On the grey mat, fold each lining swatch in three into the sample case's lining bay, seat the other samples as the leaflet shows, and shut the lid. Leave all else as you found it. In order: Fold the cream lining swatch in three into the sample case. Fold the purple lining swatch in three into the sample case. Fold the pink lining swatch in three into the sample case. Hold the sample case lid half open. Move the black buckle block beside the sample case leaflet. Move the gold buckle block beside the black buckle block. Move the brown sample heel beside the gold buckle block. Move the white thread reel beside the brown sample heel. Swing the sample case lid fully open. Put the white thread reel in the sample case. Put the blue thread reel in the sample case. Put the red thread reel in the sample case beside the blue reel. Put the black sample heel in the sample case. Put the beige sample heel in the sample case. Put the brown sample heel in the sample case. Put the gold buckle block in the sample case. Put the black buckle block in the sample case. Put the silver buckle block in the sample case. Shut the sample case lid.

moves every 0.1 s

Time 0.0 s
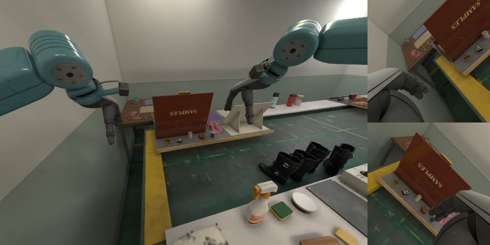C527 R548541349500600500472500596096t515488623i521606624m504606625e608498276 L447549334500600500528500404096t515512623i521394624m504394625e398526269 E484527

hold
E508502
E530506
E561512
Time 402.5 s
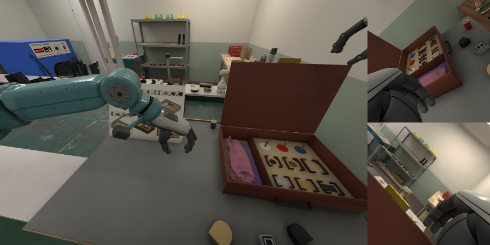C537 R627514359499592538498462592049t515515624i521579625m504580625e626523262 L496572312501600499402500482039t515480624i521426625m504426625e403531292 E500537

R514494518506509500500 L488501499500497501500
R511498517505508500500e496497506 L489502499500497500500
R508500516504506500500e496496505 L490502500500496500500
R507501515503505499500 L491502500500497500500
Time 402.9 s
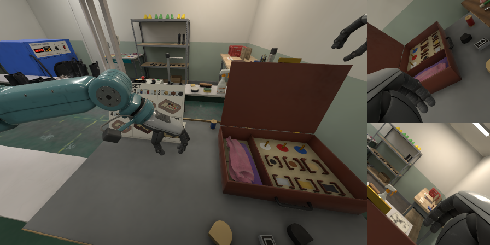C537 R632513367503590544508456589049t515515624i521579625m504580625e624521265 L491573312500600500403500477039t515480624i521426625m504426625e399532289 E500537

R506502514502503499500 L492501500500497500500
R506504513501502500500 L493502500500497500500
R505505512501502500500 L494502501500497500500
R503506511501503500500 L495502500500498500500
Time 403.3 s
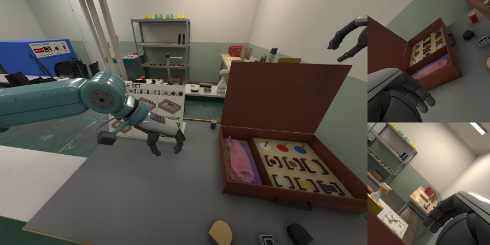C537 R634515372505589545511455588049t515515624i521579625m504580625e621521269 L488573312500600500404500473039t515480624i521426625m504426625e396532288 E500537

R503506510 L495502500500498500500
R502505509501501500500 L496502500500498500500
R501503505501501500500
R500501502
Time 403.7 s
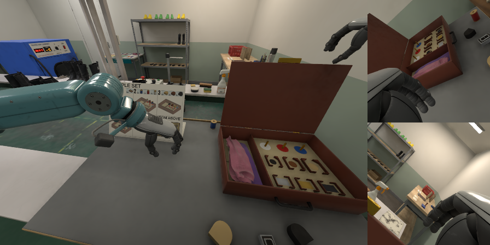C537 R635516375506589546513453588049t515515624i521579625m504580625e620521271 L487574312500600500404500471039t515480624i521426625m504426625e394532286 E500537

L500500500
hold
R500501500m500499500
R500503500
R501505500
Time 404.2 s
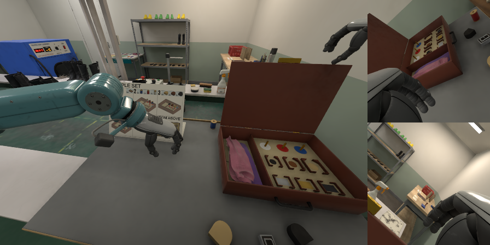C537 R635517375506588546513453588049t515515624i521579625m504579625e620522271 L487574312500600500404500471039t515480624i521426625m504426625e394532286 E500537

R501505500
R500505501t500501500i500499500m500499500
R499506501t500503500i500498500
R500506501t500501500i500500501
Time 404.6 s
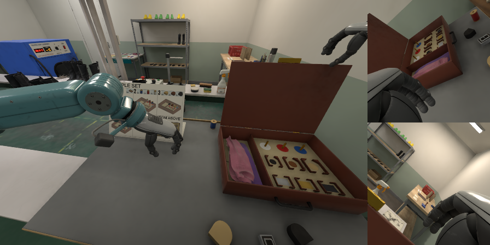C537 R635520376506589546513453588047t515516624i521578625m504578625e621523270 L487574312500600500404500471039t515480624i521426625m504426625e394532286 E500537

R501506501i500499500
R500506500
R500506500
R500506500500500499500
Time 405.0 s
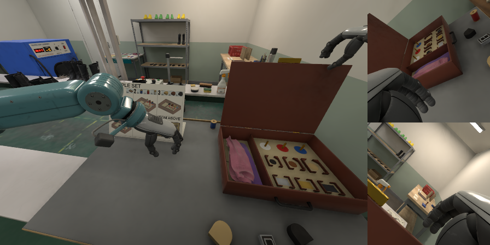C537 R635522376506588546513453588046t515516624i521577625m504578625e622525269 L487574312500600500404500471039t515480624i521426625m504426625e394532287 E500537

R500506501t500505500i500497500m500498500
R500506501t501500500i499500500m500499500
R500505501t500505500i500497500m500498500
R500505500t500499500i500501500m501500500
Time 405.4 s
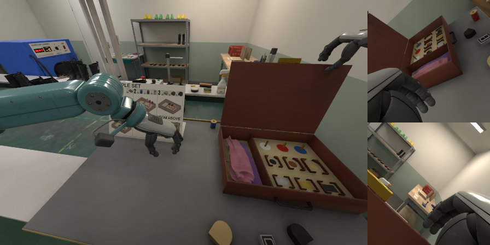C537 R635525376507588546512453588042t515519624i521575625m504576625e623526269 L487574312500600500404500471039t515480624i521426625m504426625e394532286 E500537

R500505500t500500501i500499500m500499500
R500506500t500499500
R500506500
R500506500
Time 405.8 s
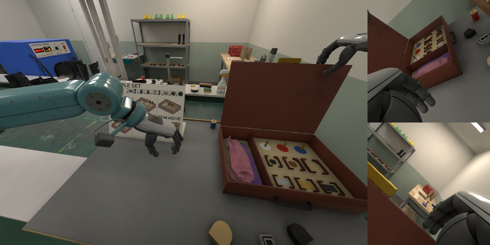C537 R635527376507588546512453588042t515518624i521575625m504576625e623527268 L487574312500600500404500471039t515480624i521426625m504426625e394532286 E500537

R500506500501500500500t500501500m500499500
R500506500t500502500
R500506500t500506500i500497500m500498500
R500506500t500503500m500497500
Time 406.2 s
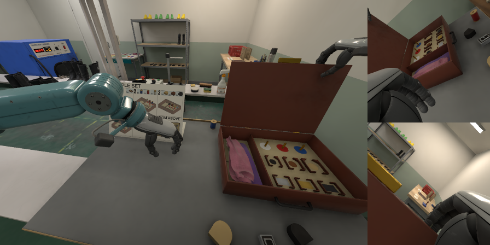C537 R635530376507588547512453587037t515521624i521573625m504574625e625529267 L487574312500600500404500471039t515480624i521426625m504426625e394532286 E500537

R500505499t500501500i500499500m500498500
R500504499t500504500i500498500m500498500
R500503499t500501500m500498500
R500502499t500501500i500499500m500499500
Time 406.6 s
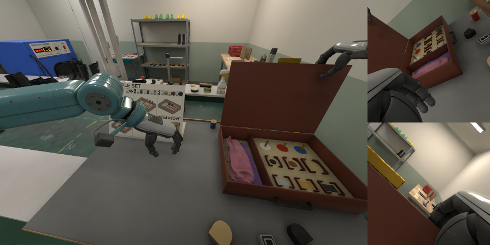C537 R635531376507588547512452587032t515524624i521571625m504571625e625530266 L487574312500600500404500471039t515480624i521426625m504426625e394532286 E500537

Rt500506498i500496499m500497499
Rt501512498i500492499m500496499
Rt501513497i500491498m500495499
Rt501510498i500493499m500496499
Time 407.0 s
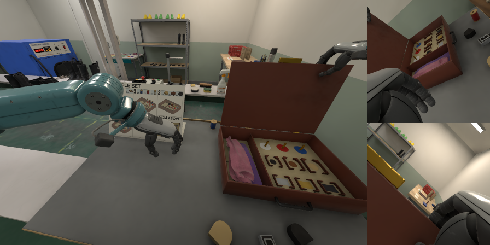C537 R635531376507588547512453587016t516535622i521564624m504567624e625530266 L487574312500600500404500471039t515480624i521426625m504426625e394532286 E500537

Rt499492502i500503501m500501501
Ri500505502m500502501
R499500497i500505502
R499499495i500501501
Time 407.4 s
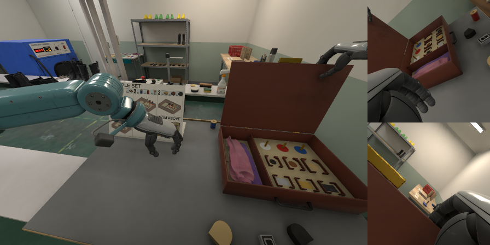C537 R635531375507588547512453587028t515526624i521570626m504568625e626530266 L487574312500600500404500471039t515480624i521426625m504426625e394532286 E500537

R499499494i500499500
R499499494m500499500
R499499494501500500500i500498499
R499499494i500498499
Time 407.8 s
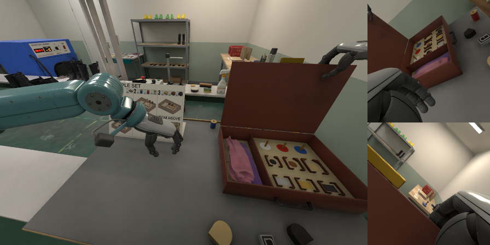C537 R634531372507588548512452587027t515525624i521568625m504568625e627530263 L487574312500600500404500471039t515480624i521426625m504426625e394532286 E500537

R500499494i500498499
R499499494
R499499494501500500500t500501500i501500500
R499499494i500499500
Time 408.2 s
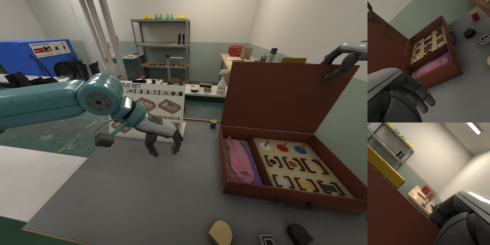C537 R634531370507587548513451586027t515526624i521568625m504567625e629531261 L487574312500600500404500471039t515480624i521426625m504426625e394532286 E500537

R499499494
R499499494
R499499494
R500500494501500500500
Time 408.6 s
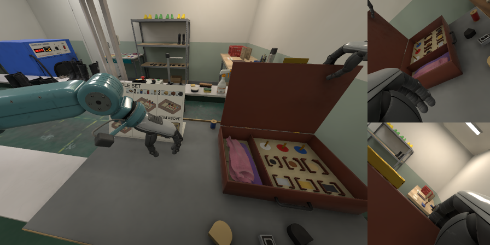C537 R633530367507587549512451586026t515526624i521567625m504567625e630532258 L487574312500600500404500471039t515480624i521426625m504426625e394532286 E500537

R499500494i500500501
R499500494
R499500494
R499500495501500500500
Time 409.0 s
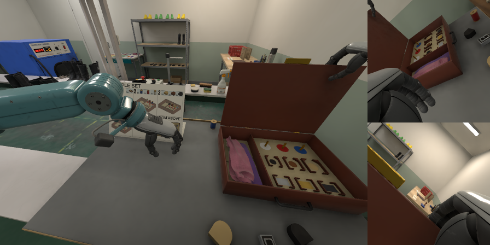C537 R633530365507587549512450586026t515526624i521568626m504567625e631532256 L487574312500600500404500471039t515480624i521426625m504426625e394532286 E500537

R499500495i500498499
R499500494
R500499494
R499499494501500500500
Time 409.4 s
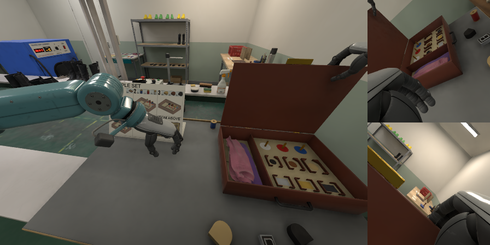C537 R633530363507586550512449585025t515526624i521566625m504567625e632533254 L487574312500600500404500471039t515480624i521426625m504426625e394532286 E500537

R499500494
R499500494i501500500
R499500494
R499500494501500500500i500501500
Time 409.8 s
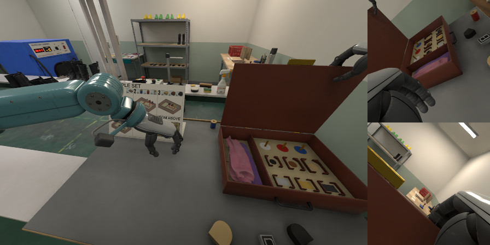C537 R632530360507586551512448585026t515526624i522567625m504567625e633534251 L487574312500600500404500471039t515480624i521426625m504426625e394532286 E500537

R499500494
R499500494
R499500494
R500500494501500499500
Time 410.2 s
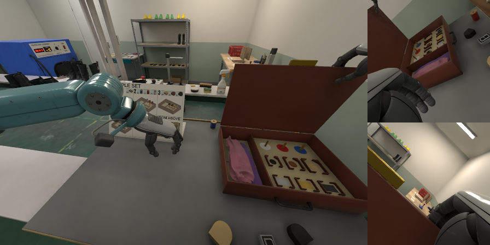C537 R632530358508585552512448584026t515526624i521568625m504567625e634535248 L487574312500600500404500471039t515480624i521426625m504426625e394532286 E500537

R500500494
R499501495
R499501495
R499501494501500500500
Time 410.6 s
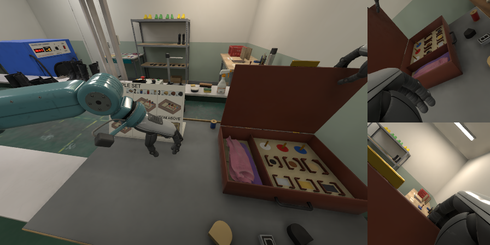C537 R632530355508585553512447584026t515526624i521568625m504567625e635535246 L487574312500600500404500471039t515480624i521426625m504426625e394532286 E500537

R499501494
R499501494
R499501494
R499500494
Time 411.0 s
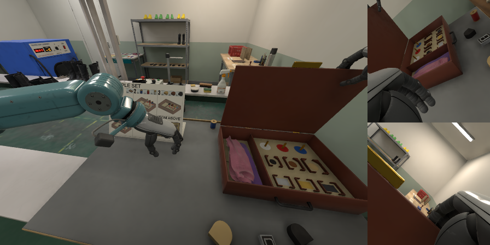C537 R631530353508584553512446583026t515526624i521568625m504567625e635536243 L487574312500600500404500471039t515480624i521426625m504426625e394532286 E500537

R499500494501499500500
R499501494
R500501494501500500500
R500501495
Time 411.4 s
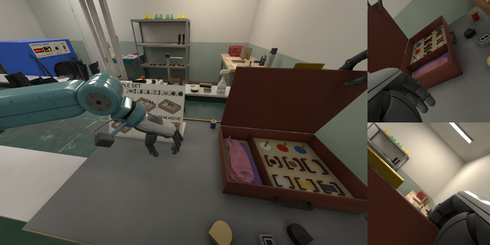C537 R631531350508583555512445583026t515526624i521568625m504567625e636537240 L487574312500600500404500471039t515480624i521426625m504426625e394532286 E500537

R499501495
R499501494
R499501494501500500500
R499501494
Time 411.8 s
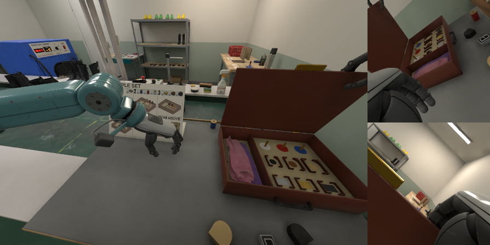C537 R631531348508583555512444582026t515526624i521567625m504567625e636538238 L487574312500600500404500471039t515480624i521426625m504426625e394532286 E500537

R499501494
R499501495
R499501495501500500500
R500501494
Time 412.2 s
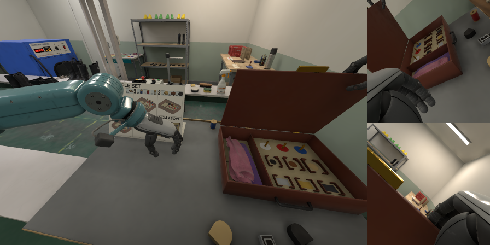C537 R630532345508582556512443582026t515526624i521567625m504567625e637538235 L487574312500600500404500471039t515480624i521426625m504426625e394532286 E500537

R500501494
R499501495
R499502495501500500500
R499502494
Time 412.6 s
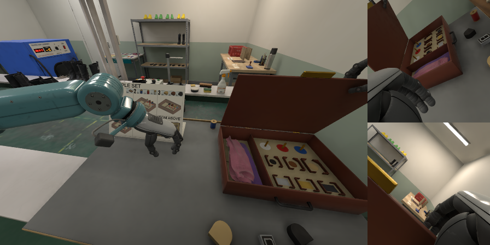C537 R630532343508582557512442581026t515526624i521567625m504567625e637539233 L487574312500600500404500471039t515480624i521426625m504426625e394532286 E500537

R499502494
R499502495
R499502495
R499502494501500500500
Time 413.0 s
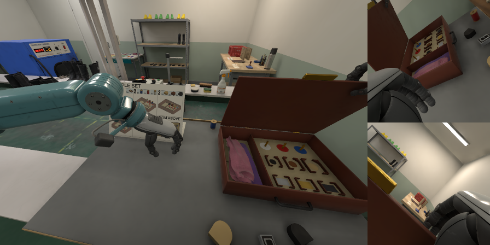C537 R630533341508582557512442581026t515526625i521567625m504567625e637540230 L487574312500600500404500471039t515480624i521426625m504426625e394532286 E500537

R499502494
R499502495
R500501495501500500500
R499502495
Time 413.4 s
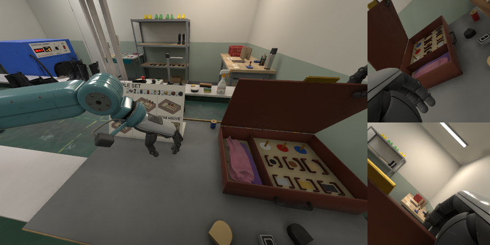C537 R629534338508581559512441580026t515526625i521567625m504567625e637541227 L487574312500600500404500471039t515480624i521426625m504426625e394532286 E500537

R499502495
R500502495
R499502494
R499502494501500500500
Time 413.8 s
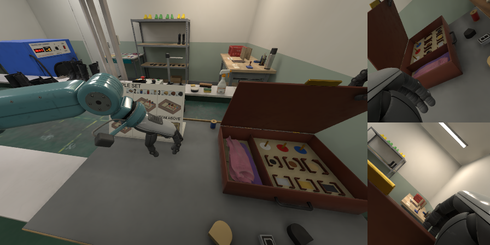C537 R629535336508580559512441580026t515526625i521567625m504567625e637541224 L487574312500600500404500471039t515480624i521426625m504426625e394532286 E500537

R499502495e500505495
R499502495 Le499497499
R499502495e501503495
R500502496501500500500e500503496
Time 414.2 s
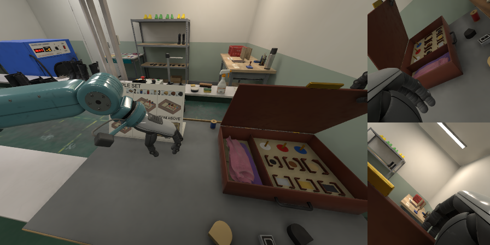C537 R629535334509580560512440579026t515526625i521567625m504567625e637542222 L487574312500600500404500471039t515480624i521426625m504426625e394531286 E500537

hold
hold
hold
Rt501501499
R499501498 L501499500
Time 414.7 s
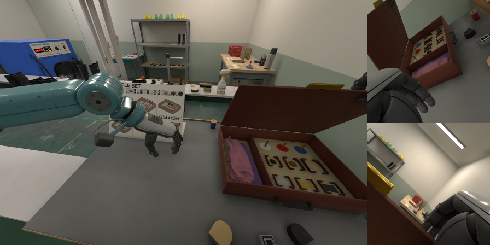C537 R629536333509580560512439579026t515526624i521567625m504567625e637543221 L487574312500600500404500471039t515480624i521426625m504426625e394532286 E500537

R499502494500499499500 L503498500501500498500
R499503491501498499500t500503500i500499500 L506497500501500497500
R499504489501498500500t500507499i500496499m500498499 L507497499501500496500
R499505489501498500500t500511498i500494498m500497499 L508497500501500495500
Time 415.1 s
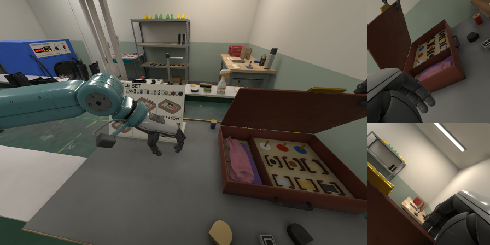C537 R628537329508579561509438578021t516529624i521565625m504566625e636544217 L489573312505600501404505471039t515480624i521426625m504426625e395532287 E500537

R499506488502498500500t501512497i500493498m500496499 L508497500501500495500
R498507487502497500500t499496501i500503501m500501501 L509497500502500495500
R499507486501497500500t499491502i500505502 L509497499502500495500
R498508486501498500500t499488503 L510497499502500494500
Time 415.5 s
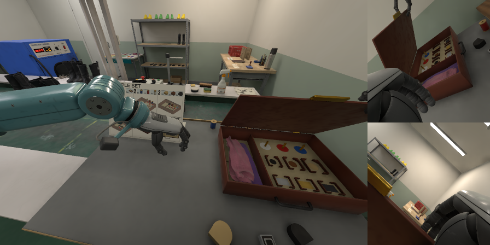C537 R627540324506577563506436577023t515528624i521566625m504566625e635546210 L494571312513599504405513472039t515480624i521426625m504426625e395533287 E500537

R498510486502498500500t500493501e495509482 L510498500502500494500
R498511486502497500500e495509482 L511498500502500494500
R499511486502497500500e494508482 L512499499502500493500
R499512486502497500500t500502500e493506481 L512499499502500493500
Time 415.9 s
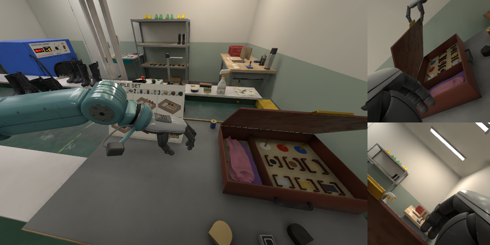C537 R627545318503575566503434575030t515522625i521567625m504567625e632550202 L499570312522597507407523472039t515480624i521426625m504426625e395535287 E500537

R498513485502497500500t500503500e492506481 L511499499502499493500
R498514485502497500500t500504500e491506481 L512499499502499493500
R499514486502497500500t500505499e491506482 L512500498502500493500
R499514486502497500500t500505499e490506482 L513501498502500493500
